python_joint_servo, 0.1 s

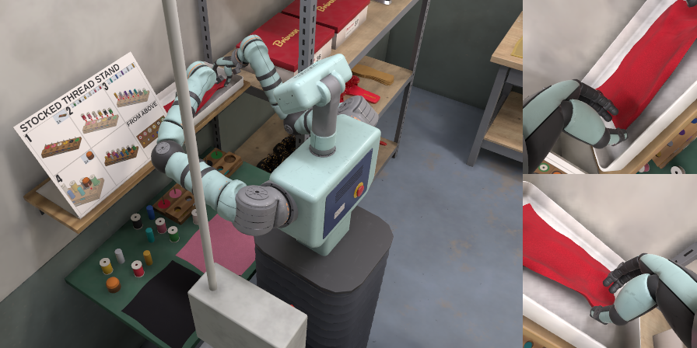R joints 49 16 10 103 64 -130 59, 563 -230 460, 17 14 -98, 98 0 17, 32, tips 12 17 105, 18 62 105, 3 61 106. L joints 89 21 -57 78 90 -114 105, 538 -41 457, -4 0 -100, -100 0 4, 22, tips 12 -22 105, 18 -56 105, 3 -56 105. Torso joints 400. Base. Camera -525 885 1544, 45 -55 -71, -79 -62 -2
right.servo_j([0.862, 0.273, 0.175, 1.791, 1.114, -2.274, 1.026])
right.gripper.move(0.032)
right.move_thumb(0.012, 0.017, 0.105)
right.move_index(0.018, 0.062, 0.105)
right.move_middle(0.003, 0.061, 0.106)
left.servo_j([1.549, 0.372, -0.994, 1.363, 1.576, -1.988, 1.835])
left.gripper.move(0.022)
left.move_thumb(0.012, -0.022, 0.105)
left.move_index(0.018, -0.056, 0.105)
left.move_middle(0.003, -0.056, 0.105)
torso.move(0.400)
base.move(0.000, 0.000, 0.000)

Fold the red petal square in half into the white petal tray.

right.servo_j([0.856, 0.272, 0.174, 1.795, 1.111, -2.270, 1.024])
right.move_thumb(0.013, 0.017, 0.105)
left.servo_j([1.546, 0.372, -0.996, 1.367, 1.574, -1.987, 1.837])
left.move_thumb(0.013, -0.022, 0.105)
left.move_index(0.018, -0.057, 0.105)
left.move_middle(0.003, -0.057, 0.105)
